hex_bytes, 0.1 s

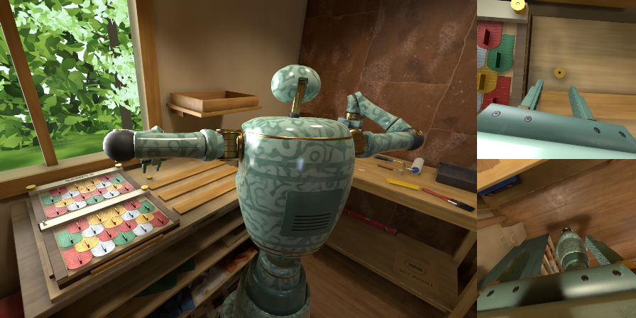R 583 326 1071, -1 100 0, 65 1 -76, 110. L -392 473 916, -32 89 31, 79 7 61, 50. Base. Camera 567, 2 40 92, 100 -6 0

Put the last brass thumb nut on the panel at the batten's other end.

8008008008008008000007EA8178737FF82A7788A9800800800
